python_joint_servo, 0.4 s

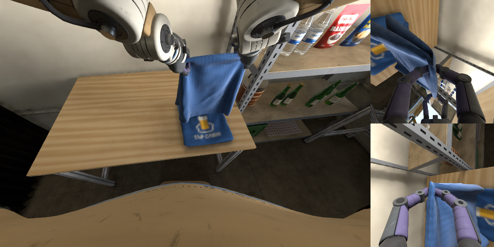R joints 133 2 -127 103 -76 -12 7, 536 -220 400, 72 -35 -60, -66 -10 -74, 2, tips 0 -11 144, 0 7 144. L joints 129 2 -113 106 -52 -20 14, 498 -8 401, 73 -30 -61, 66 11 74, 2, tips 0 11 144, 0 -8 143. Torso joints 590. Base. Head 0 57. Camera 87 0 645, 54 0 -84, 0 -100 0
right.servo_j([2.321, 0.043, -2.214, 1.801, -1.320, -0.208, 0.126])
right.gripper.move(0.002)
right.move_thumb(0.000, -0.011, 0.144)
right.move_index(0.000, 0.007, 0.144)
left.servo_j([2.258, 0.033, -1.968, 1.850, -0.915, -0.357, 0.243])
left.gripper.move(0.002)
left.move_thumb(0.000, 0.011, 0.144)
left.move_index(0.000, -0.008, 0.143)
torso.move(0.590)
base.move(0.000, 0.000, 0.000)
head.move(0.000, 1.000)

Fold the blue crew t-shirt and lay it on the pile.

right.servo_j([2.311, 0.036, -2.221, 1.773, -1.312, -0.220, 0.113])
right.gripper.move(0.000)
right.move_thumb(0.000, 0.009, 0.134)
right.move_index(0.000, -0.020, 0.127)
left.servo_j([2.248, 0.038, -1.978, 1.834, -0.901, -0.368, 0.216])
left.gripper.move(0.000)
left.move_thumb(0.000, -0.010, 0.133)
left.move_index(0.000, 0.020, 0.126)
